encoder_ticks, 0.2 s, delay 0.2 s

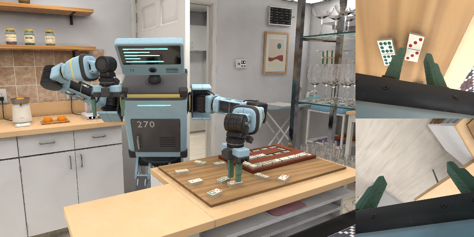R joints 149 42 -92 114 -59 98 -107, 396 -173 263, 0 0 -100, 0 100 0, 110. L joints 111 49 -85 82 87 -91 -31, 576 345 48, 0 0 -100, 89 45 0, 36. Torso joints 415. Base. Camera 1624 155 470, -98 -2 -18, -2 100 -1
3740,2530,1002,3344,1372,3167,835,110,3313,2608,1084,2982,3033,1008,1699,36,415,0,0,2048

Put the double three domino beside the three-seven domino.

3740,2531,1002,3344,1372,3167,835,110,3294,2612,1082,2990,3023,1026,1704,36,415,0,0,2048
